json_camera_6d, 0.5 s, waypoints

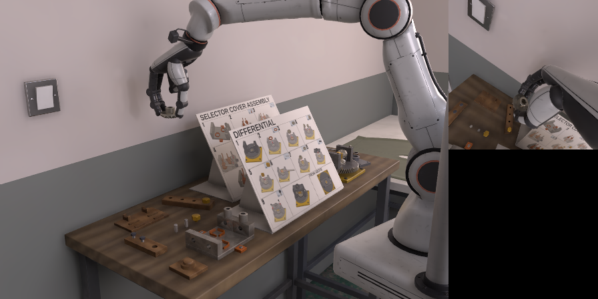R -148 -110 1299, 2 96 29, -77 -17 62, 46, tips 21 34 176, 33 101 178, 9 101 178, -14 61 79, -31 60 72. Base. Camera 1457, -2 -96 -29
{"arm": {"position": [-0.148, -0.110, 1.299], "rotation": [-0.639, 0.233, -0.733, -0.769, -0.172, 0.616], "gripper": 0.046, "thumb": [0.021, 0.034, 0.176], "index": [0.033, 0.101, 0.178], "middle": [0.009, 0.101, 0.178], "ring": [-0.014, 0.061, 0.079], "little": [-0.031, 0.060, 0.072]}, "base": [0.000, 0.000, 0.000]}

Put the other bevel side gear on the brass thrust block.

{"arm": {"position": [0.017, -0.146, 1.402], "rotation": [-0.641, 0.238, -0.730, -0.767, -0.167, 0.619], "gripper": 0.032, "thumb": [0.022, 0.051, 0.172], "index": [0.032, 0.094, 0.177], "middle": [0.008, 0.092, 0.175], "ring": [-0.014, 0.061, 0.080], "little": [-0.031, 0.060, 0.072]}, "base": [0.000, 0.000, 0.000]}
